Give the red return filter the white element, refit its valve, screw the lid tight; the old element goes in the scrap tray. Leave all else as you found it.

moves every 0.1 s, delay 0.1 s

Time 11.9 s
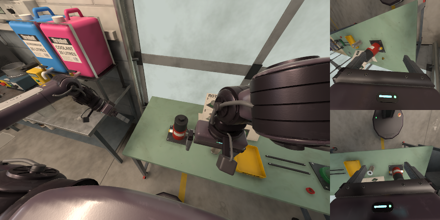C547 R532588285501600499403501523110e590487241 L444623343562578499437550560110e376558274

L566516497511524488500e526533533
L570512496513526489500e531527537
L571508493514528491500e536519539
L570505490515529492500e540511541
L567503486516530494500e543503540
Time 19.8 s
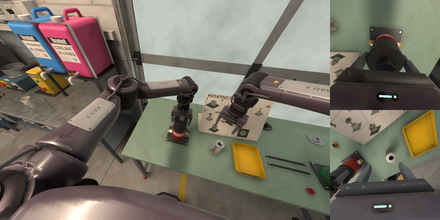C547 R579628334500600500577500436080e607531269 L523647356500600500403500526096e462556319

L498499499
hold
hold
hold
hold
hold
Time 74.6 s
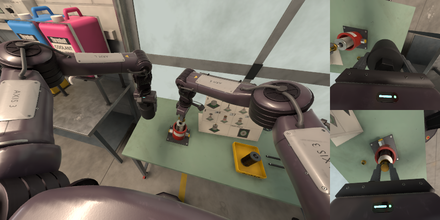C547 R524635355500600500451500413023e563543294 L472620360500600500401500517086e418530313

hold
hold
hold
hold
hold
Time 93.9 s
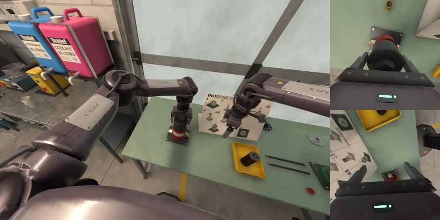C547 R581628333500600500450500413110e609533268 L522646356500600500600500496096e462551320

L499499499500442500500e506499498
L498499499500443500500e505499498
L498499498500443499500e502503500
L498498499500442499500e502503500
L497500499499442500500e506502498
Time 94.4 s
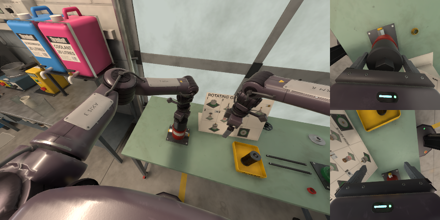C547 R581628333499600500450500413110e609533268 L523645356500600501550499587096e461551320

L498500498499443500500e506502499
L500499499500443500500e504502499
Re497502504 L499500498500443500500e503503500
L498498498500442500500e504501499
L498498499500444499460e503501500
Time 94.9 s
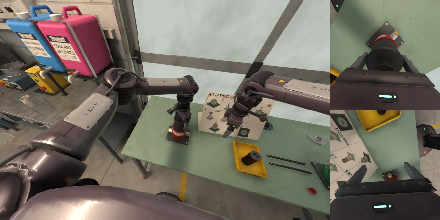C547 R581627333500600500450500413110e609532268 L523645355500600500445500584096e462550320

L498501498500453499460
L498499499500464500460
L498499499500480500500
L498499499500494500460
L498499499500500500490
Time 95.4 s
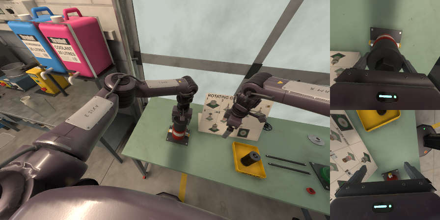C547 R581628333500600500450500413110e609533268 L523646356500600500402500522086e461554320

L498499499500500500490
L498499499500500500490
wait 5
L498500499500517500500
L498500499500535500500
L498500499500547500500e508489499
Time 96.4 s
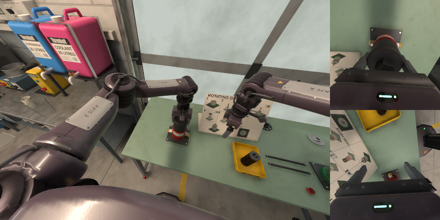C547 R581628333500600500450500413110e609533268 L523646356500600500405500532086e461553320

L498500499500554500500
L498500499501558500500
L498500499501559500500e508488497
L498500499501558500500
L498500500501558500500
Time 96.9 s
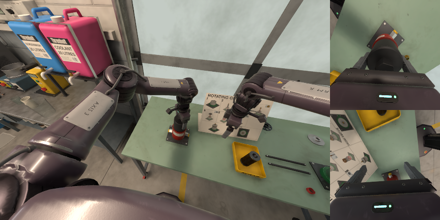C547 R581628333500600500450500413110e608533268 L522646356500600500477500597086e463546320

L498500500501558500500
L498500500501559500500
L498500500501559500500e506496498
L498500500501558500500e502502500
L498500500501558500500e502504500
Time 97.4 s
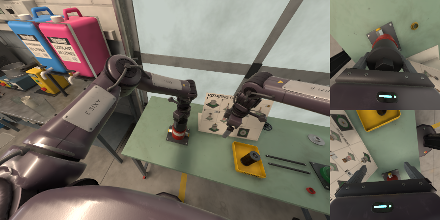C547 R581628333500600500450500413110e608533268 L522646356500600499577500563086e466540318

L498500500501558499500e501502500
L498500500501558499500e501502500
L498500500501558499500e502505500
L498500500501558499500e501503500
L499500500501558499500e501503500
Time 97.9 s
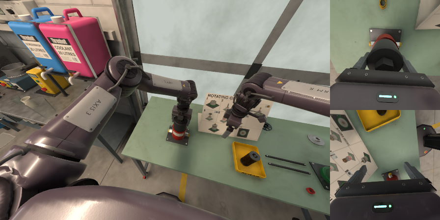C547 R581628333500600500450500413110e608533268 L522646356499600500591501459086e466541318

L499500500501559499500e501503500
L499500500500559499500e502504500
L499500500500558499500e502504500
L499500500500558499500e501503500
L499500499500558499500e501502500
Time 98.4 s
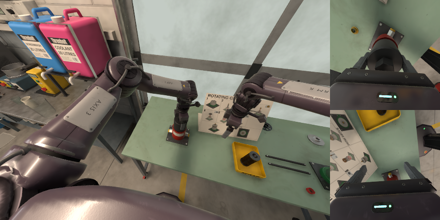C547 R581628333500600500450500413110e608533268 L522647356499600500503500400086e466541318

L499500499500556499510e501502500
L499499499500542499500
L499499499500527499500
L499499499500513499500
L498500498500504500500
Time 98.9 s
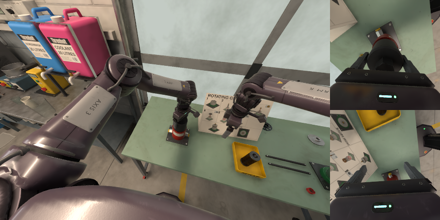C547 R581628333500600500450500413110e608533268 L522646356500600500425500433096e467539318

hold
L499499499
hold
hold
hold
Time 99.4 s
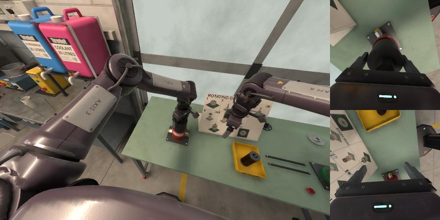C547 R581628333500600500450500413110e609533268 L522647356500600500423500436096e467539318

hold
L498499498500483500500
L498499498500465500500
L498499499500455500500
L498500499500449499500
L498500499500446499500
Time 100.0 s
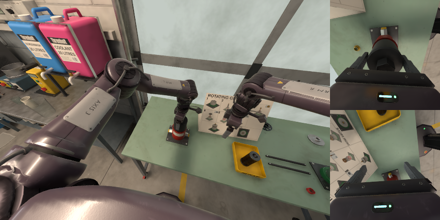C547 R581628333500600500450500413110e609533268 L523646356500600500467500406096e465542319

L498499499500446500500
L498499499500446500500
L498499499500446500500
L498499498500446500500
L499500498500446500500e504507498
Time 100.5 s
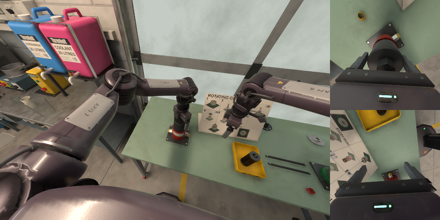C547 R581628333500600500450500413110e609533268 L522646356500600500564500423096e462550320

L498500499500445499500e504501500
L499499499500445499500e503501499
L499499498500446500500e505503498
L498499499500446500500e505502499
L498498499500446499500e503502500
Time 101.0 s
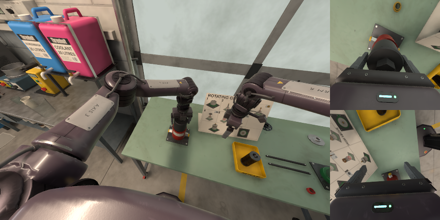C547 R581628333500600500450500413110e609533268 L523646356500600501599500517096e462552320

Re497501504 L498499498500446499500e503502500
L498500499500445500500e506500498
L498500499499447500460e507501499
L499498499500455499460
L499500498500465500460e505502498
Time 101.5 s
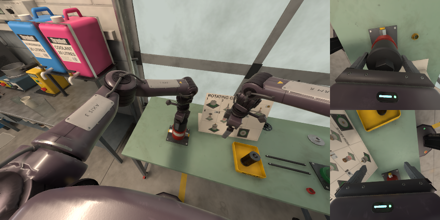C547 R581628333500600500450500413110e609533268 L522646356500600500538500592096e462552320

L498499498500481500500
L499498500500494500460
L499498500500499500490
L499498500500500500490
L499498500500500500490
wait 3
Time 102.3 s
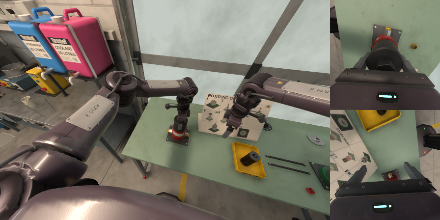C547 R581628333500600500450500413110e609533268 L522647356500600500514500599085e462552320

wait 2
L499498500500517500504
L499498500500535500500
L499498500500545500500
L499498500500549500500e508488499
L499498500500551500500
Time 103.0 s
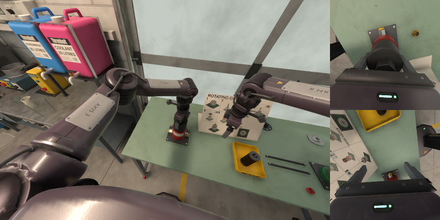C547 R581628333500600500450500413110e609533268 L522647356500600500561500579085e463550320

L499498500501552500500
L499498500501552500500
L499498500501551500500
L499498500501550500500e506497498
L499498500501550500500
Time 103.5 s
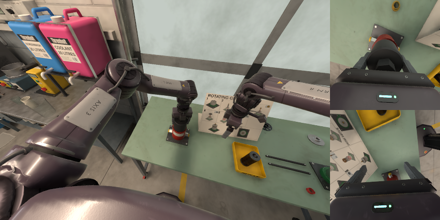C547 R581628333500600500450500413110e609533268 L523647356500600500600500493085e466543319

L499498500501551500500e503500499
L499499500501551500500e501503500
L499499500501551500500e502505500
L499499500501551500500e502504500
L499499500501550500500e504502499
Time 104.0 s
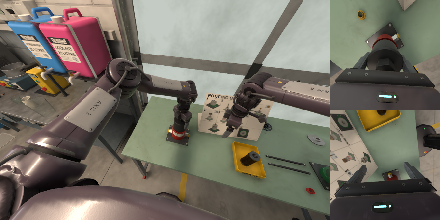C547 R581628333500600500450500413110e609533268 L523647356500600500551500414085e466543319

L499499500501550500500e503499499
L499498500501546500500e501501500
L499498500501540500500
L499498500501533499500e501504500
L499498500501527499500
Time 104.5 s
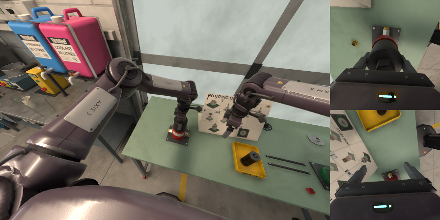C547 R581628333500600500450500413110e609533268 L523647355500600500469500405085e467542318

L499498500501520499500
L498498501500517500500
L497499501501513500504
hold
hold
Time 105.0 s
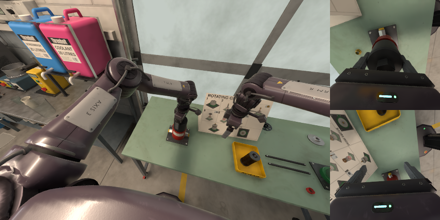C547 R581628334500600500450500413110e608533268 L523647356500600500446500416086e466542319

hold
hold
hold
hold
L498499499500500500500
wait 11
L498499499500500500516
hold
hold
hold
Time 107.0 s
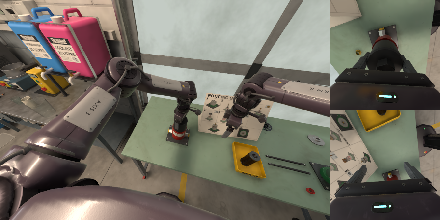C547 R581628333500600500450500413110e608533268 L523647355500600500446500416086e466542318

hold
hold
L499499498500500500508
L499494499500501500500
L499487500501503500500
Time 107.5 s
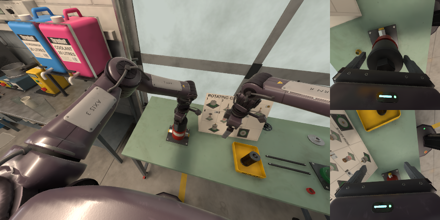C547 R581628333500600500450500413110e609533268 L523647355500600500446500416110e466541318

L498477500
L497468499
L493462497
L487461495
L478467492
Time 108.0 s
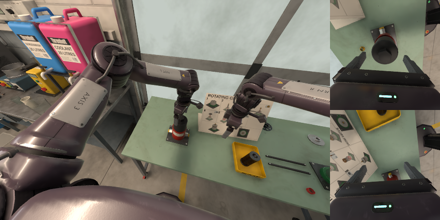C547 R581628333500600500450500413110e608533268 L521631355500600501444501417110e462532318

L468476489
L459485487
L454491485
L456495485
L462496487
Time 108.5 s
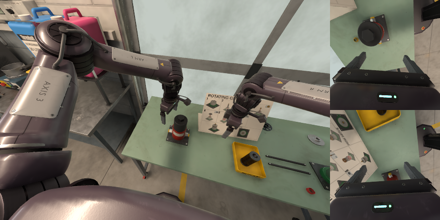C547 R581628333500600500450500413110e609533268 L502622349500600501444501417110e442522316

L473497490
L484497494
L493498497
L498499498
hold
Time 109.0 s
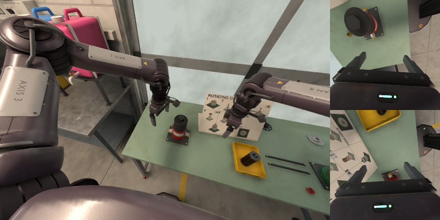C547 R581628333500600500450500413110e609533268 L492620346500600500444501417110e430520314

hold
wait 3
L500500499
hold
hold
L499499499
